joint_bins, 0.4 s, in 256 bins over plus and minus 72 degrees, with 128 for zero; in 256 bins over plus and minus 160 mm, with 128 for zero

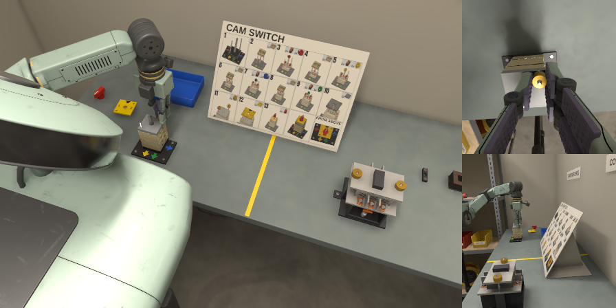R joints -80 108 70 122 64 96 -41, 584 91 130, 0 0 -100, -9 -100 0, 15. Torso joints 580. Base. Camera -18 -299 885, 57 17 -80, 32 -95 2

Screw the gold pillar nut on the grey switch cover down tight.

130 123 125 128 131 133 213 54 128 128 128 128
